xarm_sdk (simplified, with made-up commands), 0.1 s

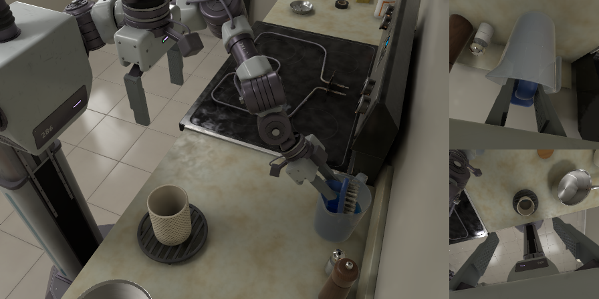R 445 -41 456, 0 0 -100, 0 -100 0, 104. L 770 137 143, 74 -1 -67, 1 100 0, 33. Camera 736 -448 853, -27 63 -73, 92 40 0
right.set_servo_cartesian([444.5, -41.1, 456.4, 179.9, 0.1, 0.0])
right.set_gripper_position(850)
left.set_servo_cartesian([769.9, 136.5, 142.9, 179.7, 48.0, 179.0])
left.set_gripper_position(269)

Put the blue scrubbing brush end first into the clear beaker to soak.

right.set_servo_cartesian([444.6, -41.1, 456.4, 180.0, 0.0, 0.0])
left.set_servo_cartesian([770.2, 136.6, 143.4, 179.7, 48.0, 179.0])
